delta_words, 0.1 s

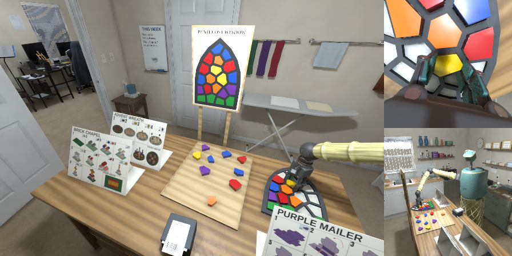R 557 729 557, 0 100 0, -21 0 98, 55. Base. Head 0 33. Camera 1626, 0 55 83, 100 0 0

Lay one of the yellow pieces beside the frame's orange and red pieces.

R down 2 tipaway 0 open 15 B500500500 E501500
